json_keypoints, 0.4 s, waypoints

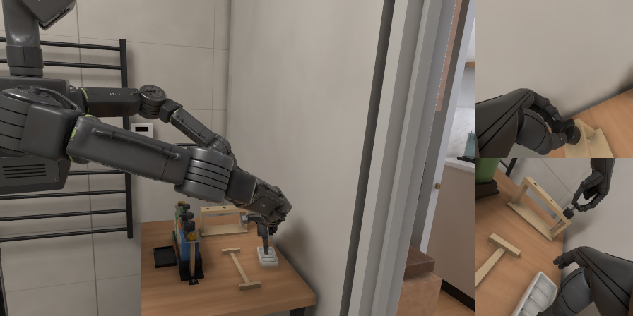R 632 -105 56, 8 3 -100, 38 92 6, 81, tips 13 -10 103, 20 89 104, 5 90 105, -8 34 55, -18 33 50. L 654 96 138, 0 1 -100, -99 -12 0, 15, tips 13 -26 104, 20 -53 105, 6 -52 105, -8 -34 52, -17 -33 47. Base. Camera 156 -821 517, 45 86 -23, 89 -45 4
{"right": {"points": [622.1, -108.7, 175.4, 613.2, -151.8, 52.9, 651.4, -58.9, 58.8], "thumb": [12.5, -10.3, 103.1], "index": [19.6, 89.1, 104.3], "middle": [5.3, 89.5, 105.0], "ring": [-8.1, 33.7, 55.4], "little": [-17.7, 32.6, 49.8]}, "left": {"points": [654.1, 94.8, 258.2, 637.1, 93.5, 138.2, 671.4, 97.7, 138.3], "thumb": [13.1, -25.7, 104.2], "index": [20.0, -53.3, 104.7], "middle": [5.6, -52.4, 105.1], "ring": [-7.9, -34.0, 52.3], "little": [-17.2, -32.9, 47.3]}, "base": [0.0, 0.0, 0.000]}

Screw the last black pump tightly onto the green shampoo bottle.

{"right": {"points": [622.2, -109.0, 175.4, 613.2, -152.1, 52.9, 651.4, -59.2, 58.8], "thumb": [12.6, -10.4, 103.0], "index": [19.6, 89.7, 103.7], "little": [-17.5, 32.6, 49.6]}, "left": {"points": [654.0, 95.5, 316.6, 644.1, 95.0, 196.6, 664.0, 97.4, 196.6], "thumb": [14.1, -41.3, 99.2], "index": [19.0, -46.4, 102.8], "middle": [4.9, -43.9, 102.1], "ring": [-7.9, -34.0, 49.7], "little": [-17.2, -32.9, 45.1]}, "base": [0.0, 0.1, 0.001]}
